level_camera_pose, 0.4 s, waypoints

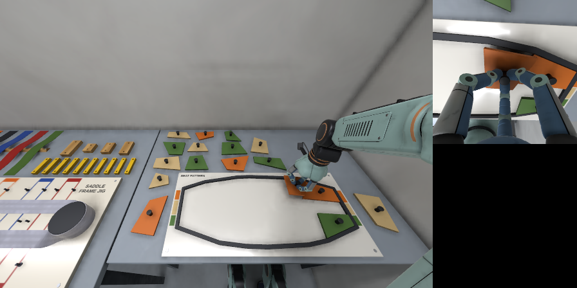R 316 506 279, 0 100 0, 89 0 -46, 9, tips 0 -13 146, 10 6 146, -11 6 146. Base. Head 0 46. Camera 562, 0 72 70, 100 0 0
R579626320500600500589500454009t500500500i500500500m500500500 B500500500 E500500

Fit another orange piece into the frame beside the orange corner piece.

R578628320500600500587500451000t500507497i492495496m509494495
